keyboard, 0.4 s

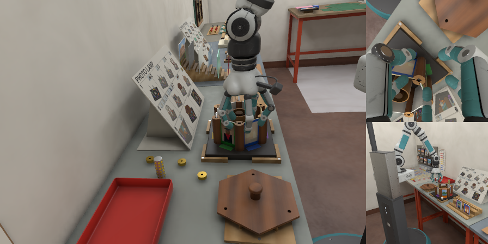R 126 357 623, 0 100 -1, -94 0 33, 68, tips 0 -42 146, 40 -13 146, 25 34 146, -25 34 146, -41 -13 146. Base. Camera 502, -6 48 88, 99 12 0

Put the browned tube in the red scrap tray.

> d5 r10 w88 e1 x1
